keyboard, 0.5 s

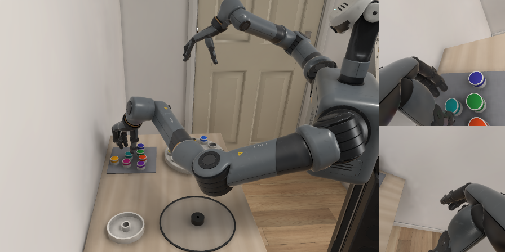R 57 348 1224, 0 100 0, -95 0 30, 96, tips 17 -13 122, 29 106 124, 6 107 125, -18 107 121. L -200 611 981, 0 100 -1, 70 0 -71, 36, tips 16 -21 124, 26 -73 125, 6 -73 125, -13 -40 66. Base. Camera 666, 2 47 88, 100 -4 0

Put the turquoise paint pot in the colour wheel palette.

L> d2 f20
